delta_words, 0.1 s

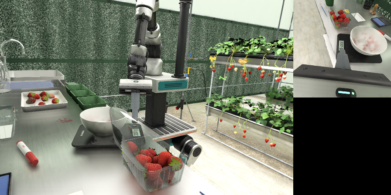R -31 252 677, 4 68 -74, -100 1 -4, 0. Camera 299, 1 24 97, 100 -5 0

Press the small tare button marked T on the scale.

R right 1 down 3 tipaway 0
